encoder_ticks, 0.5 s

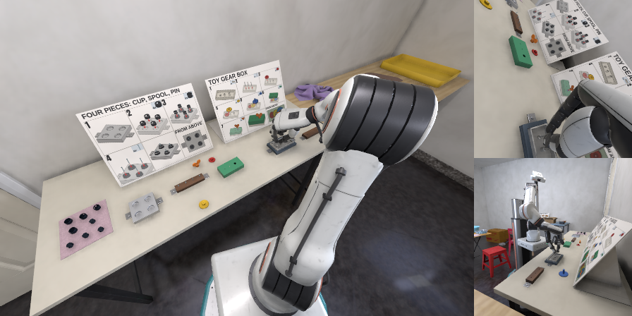R joints 40 15 107 30 76 -154, 558 -206 51, 28 -3 -96, 48 87 11, 0, tips 20 56 176, 23 77 178, 9 62 100, -14 58 89, -30 57 80. Torso joints 358. Base. Head -15 49. Camera 17 136 622, 64 -17 -75, -25 -97 0
2508,2222,3263,2391,2916,300,0,20,56,176,23,77,178,9,62,100,-14,58,89,-30,57,80,358,0,0,2048,1882,2602

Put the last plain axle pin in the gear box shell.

2507,2224,3263,2394,2913,299,0,20,57,176,23,74,179,9,62,100,-14,58,89,-30,56,81,358,0,0,2048,1883,2602
